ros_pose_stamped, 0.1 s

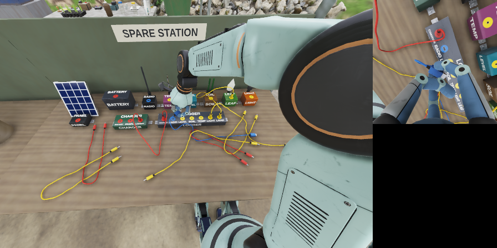R 445 232 134, 6 24 -97, 60 -78 -16, 21, tips 0 28 102, 12 -1 143, -15 2 145. Base. Head -3 54. Camera 57 206 582, 58 -3 -81, -5 -100 0
pose: {position: {x: 0.4447, y: 0.2321, z: 0.1338}, orientation: {x: -0.942, y: -0.312, z: -0.065, w: 0.105}}
gripper: {position: 0.0211}
thumb: {thumb_x: 0.0000, thumb_y: 0.0285, thumb_z: 0.1025}
index: {index_x: 0.0123, index_y: -0.0005, index_z: 0.1432}
middle: {middle_x: -0.0147, middle_y: 0.0024, middle_z: 0.1449}
base: {forward: 0.0000, left: 0.0000, turn_left: 0.000}
head: {pan: -0.050, tilt: 0.949}

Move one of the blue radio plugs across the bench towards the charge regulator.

pose: {position: {x: 0.4287, y: 0.2363, z: 0.1357}, orientation: {x: -0.889, y: -0.448, z: -0.062, w: 0.076}}
gripper: {position: 0.0066}
thumb: {thumb_x: 0.0000, thumb_y: 0.0285, thumb_z: 0.1024}
index: {index_x: -0.0064, index_y: -0.0007, index_z: 0.1337}
middle: {middle_x: 0.0056, middle_y: -0.0010, middle_z: 0.1341}
base: {forward: -0.0001, left: 0.0000, turn_left: 0.000}
head: {pan: -0.052, tilt: 0.947}
